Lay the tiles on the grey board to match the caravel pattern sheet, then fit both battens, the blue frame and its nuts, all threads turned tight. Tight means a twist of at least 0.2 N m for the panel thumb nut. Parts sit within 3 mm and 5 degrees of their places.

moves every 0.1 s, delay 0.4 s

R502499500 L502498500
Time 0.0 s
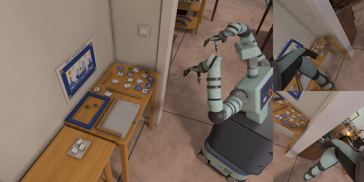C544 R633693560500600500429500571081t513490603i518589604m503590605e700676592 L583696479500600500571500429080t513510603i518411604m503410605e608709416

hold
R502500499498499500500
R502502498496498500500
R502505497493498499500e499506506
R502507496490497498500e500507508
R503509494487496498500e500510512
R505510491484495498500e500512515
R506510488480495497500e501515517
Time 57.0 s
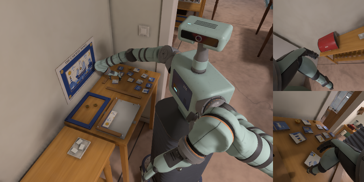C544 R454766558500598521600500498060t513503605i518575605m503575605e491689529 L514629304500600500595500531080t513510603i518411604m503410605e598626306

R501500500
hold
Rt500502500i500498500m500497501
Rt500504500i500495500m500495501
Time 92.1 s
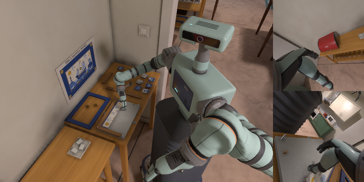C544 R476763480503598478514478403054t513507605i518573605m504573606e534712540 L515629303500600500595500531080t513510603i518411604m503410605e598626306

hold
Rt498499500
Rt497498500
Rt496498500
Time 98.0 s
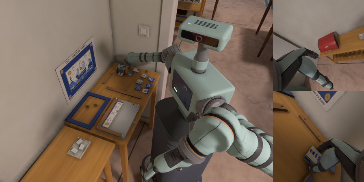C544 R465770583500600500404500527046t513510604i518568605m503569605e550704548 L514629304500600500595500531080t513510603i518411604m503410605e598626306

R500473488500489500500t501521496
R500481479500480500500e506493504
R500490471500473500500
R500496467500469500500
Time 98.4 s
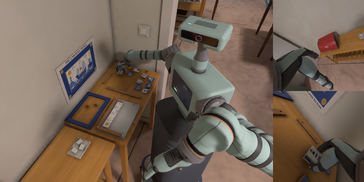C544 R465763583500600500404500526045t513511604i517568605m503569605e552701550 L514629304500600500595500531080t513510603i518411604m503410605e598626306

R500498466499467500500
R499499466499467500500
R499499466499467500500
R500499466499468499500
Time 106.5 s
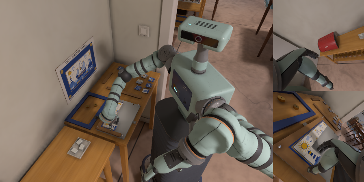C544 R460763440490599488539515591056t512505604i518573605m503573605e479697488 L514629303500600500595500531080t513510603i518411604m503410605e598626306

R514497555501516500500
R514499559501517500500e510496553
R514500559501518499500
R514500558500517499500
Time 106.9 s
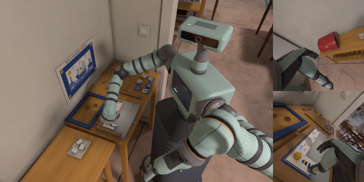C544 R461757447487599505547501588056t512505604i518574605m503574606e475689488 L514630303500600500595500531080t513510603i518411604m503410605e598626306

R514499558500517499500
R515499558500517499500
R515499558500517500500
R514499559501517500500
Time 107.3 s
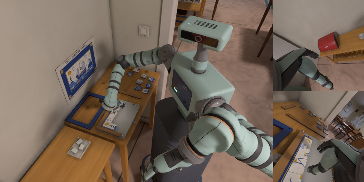C544 R467756471489599509567501574056t512505604i518574605m503574606e479686511 L514629304500600500595500531080t513510603i518411604m503410605e598626306

R514499558501517499500
R514499558500517499500
R514499557500517500500
R514499557500517500500
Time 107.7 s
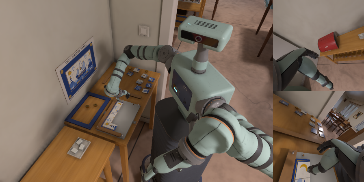C544 R474756496492599511584501555056t512505604i518574605m503574606e490681532 L514629303500600500595500531080t513510603i518411604m503410605e598626306

R514498558500517500500
R514498558500517500500
R515499557500517500500
R515498557501517500500
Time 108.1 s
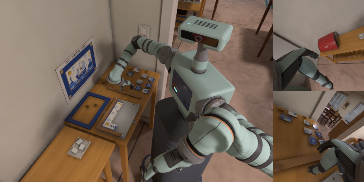C544 R480757522495599513595500531056t512505604i518574605m503574606e502672547 L514629304500600500595500531080t513510603i518411604m503410605e598626306

R514498557501517500500
R514498557500517500500
R514498557500516500500
R515499557501516500500
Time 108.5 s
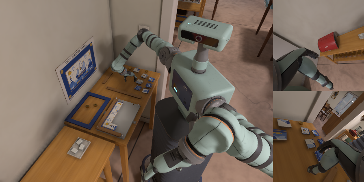C544 R486757547499599513600500505056t512505604i518574605m503574606e512663553 L514629304500600500595500531080t513510603i518411604m503410605e598626306

R514501556501516500500
R512502545501513500500
R508504528501508500500e502529496
R504506514501504500500e501524495
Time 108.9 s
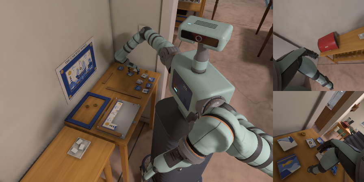C544 R493757572503599513598500479056t512505604i518574605m503574606e516662555 L514629304500600500595500531080t513510603i518411604m503410605e598626306

R502509505e499519494
R500508500e499512495
hold
hold
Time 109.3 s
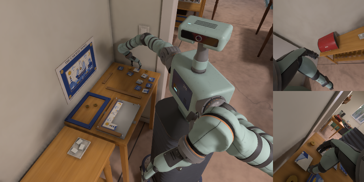C544 R498758592505599512592500460056t512505604i518574605m503574606e517674554 L514629304500600500595500531080t513510603i518411604m503410605e598626306

hold
R499506498
R498512497
R499514497
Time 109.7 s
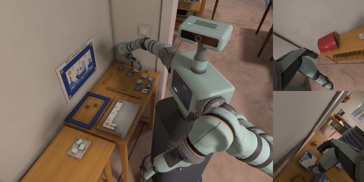C544 R498761593506599512591500459056t512505604i518574605m503574606e516680552 L514629304500600500595500531080t513510603i518411604m503410605e598626306

R500514499
R500511500501500501500
R500507500
R500503500
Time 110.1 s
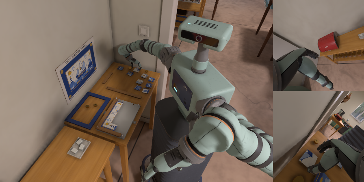C544 R498764593506599512591500459056t512505604i518574605m503574606e515683551 L514629304500600500595500531080t513510603i518411604m503410605e598626306

hold
hold
R501500500
hold
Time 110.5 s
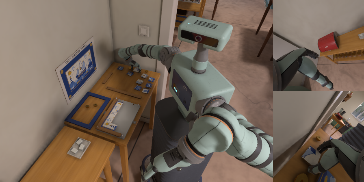C544 R497770593505599513591500459056t512505604i518574605m503574605e512690546 L514629304500600500595500531080t513510603i518411604m503410605e598626306

hold
Rt501503500i500498500m500497500
Rt501505500i500496500m500495500
Ri500496500
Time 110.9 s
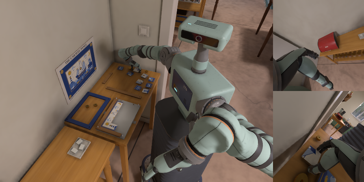C544 R497770593505599513591500459056t512505604i518574605m503574605e511691545 L514629303500600500595500531080t513510603i518411604m503410605e598626306

Rt500505500i500496500m500495500
Rt500505500i500495500m500495500
Rt500499500i500500499
Rt500503500i500498500m500499500
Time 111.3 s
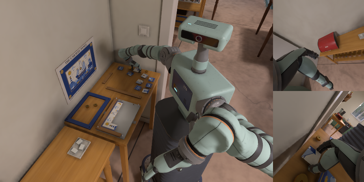C544 R498770592506599513591500459051t513508604i518571605m503571605e511691546 L514629304500600500595500531080t513510603i518411604m503410605e598626306

Rt501512499i500494500m500497500
Rt501520497i500488499m500495499
Rt501521496i499487498m500493499
R500498500t501521496i499485498m500491499
R500487501
R500474500
R500470495
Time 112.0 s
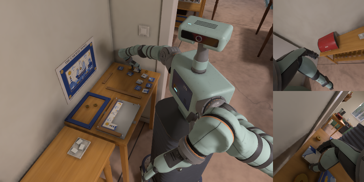C544 R498770593506599513591500459045t513511604i518569605m503570605e511691546 L514629304500600500595500531080t513510603i518411604m503410605e598626306

R499472488
R496480473e512469511
R493488459
R491494448
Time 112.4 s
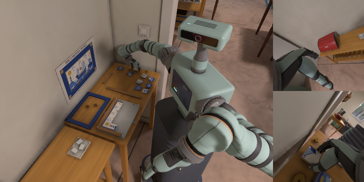C544 R497763593505599514591501459045t513511604i517568605m503569605e515683551 L514629304500600500595500531080t513510603i518411604m503410605e598626306

R489497442499500499500
R489498440
R489498440499500500500
R489498440
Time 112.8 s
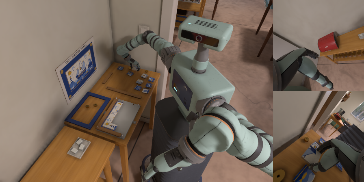C544 R494757579505599514591501459045t513511604i517568605m503569605e520669556 L515629304500600500595500531080t513510603i518411604m503410605e598626306

R489499440499499500500
R489499440
R489498440
R489498441
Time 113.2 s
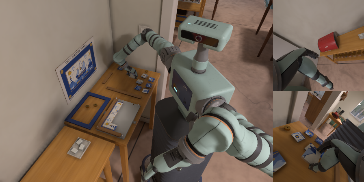C544 R489757554505599514592501460045t513511604i517568605m503569605e518665556 L514629304500600500595500531080t513510603i518411604m503410605e598626306

R489498442499500500500
R489499442
R489499441499499500500
R490498441
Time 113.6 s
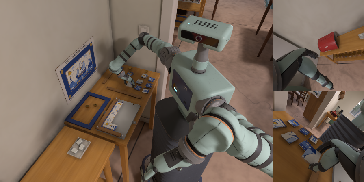C544 R484757531505599514592501461045t513511604i517568605m503569605e512670553 L514629304500600500595500531080t513510603i518411604m503410605e598626306

R490498442
R489499442
R489499442
R489498442
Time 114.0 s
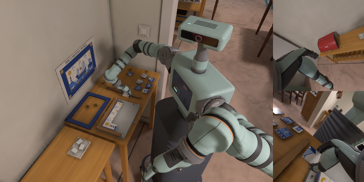C544 R478757501505599514592500462045t513511604i517568605m503569605e503680545 L514629304500600500595500531080t513510603i518411604m503410605e598626306

R490498442499499501500
R490499443
R490500447
R493502462
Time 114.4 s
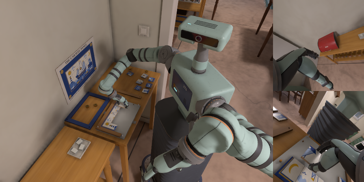C544 R473757476506599514592500462045t513511604i517568605m503569605e492688530 L514629303500600500595500531080t513510603i518411604m503410605e598626306

R497503478
R499505491
R500506499
R501504502
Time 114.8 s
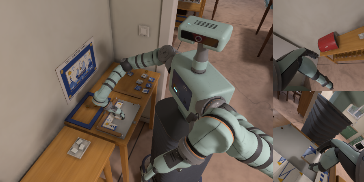C544 R468757451505599514593500463045t513511604i517568605m503569605e482694511 L514629303500600500595500531080t513510603i518411604m503410605e598626306

hold
hold
hold
hold
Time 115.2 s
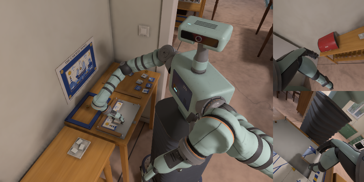C544 R467760447505599513593500463045t513511604i517568605m503569605e481696504 L514629303500600500595500531080t513510603i518411604m503410605e598626306

hold
R500499502
hold
hold
hold
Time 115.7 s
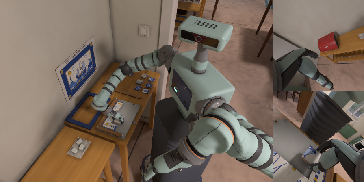C544 R467760448505599513593501463045t513511604i517568605m503569605e482696505 L514629303500600500595500531080t513510603i518411604m503410605e598626306

R501503501500499500500
R501507501
R501510501
R501511501
R501508500
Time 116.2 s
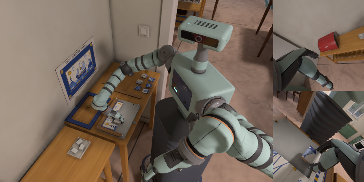C544 R467760448505599513593501463045t513511604i517568605m503569605e482696505 L514629303500600500595500531080t513510603i518411604m503410605e598626306

R500504499
R499502498
R499500498
hold
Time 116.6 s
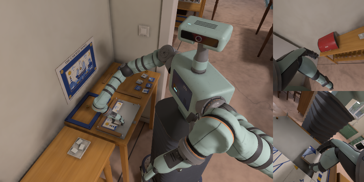C544 R467765448505599513593500463045t513511604i517568605m503569605e483699503 L514629303500600500595500531080t513510603i518411604m503410605e598626306

hold
Rt500516498i500490499m500494499
Rt500506500i500496500m500498500
Rt500499500i500501500m500501500
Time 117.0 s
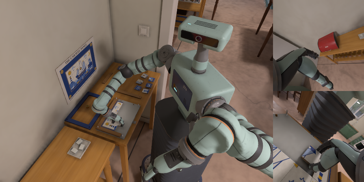C544 R467767447505599513593500463045t513511605i517568605m503569605e483699501 L514629303500600500595500531080t513510603i518411604m503410605e598626306

Rt500499500i500501500
Rt500499500i500502500m500502500
Rt500498500i500502500m500503500
Rt500497500i500504500m500505500
Ri500502500m500505500
R501499501501500501500i500501500m500505500
R503497504502500505500
R505495507503500510500
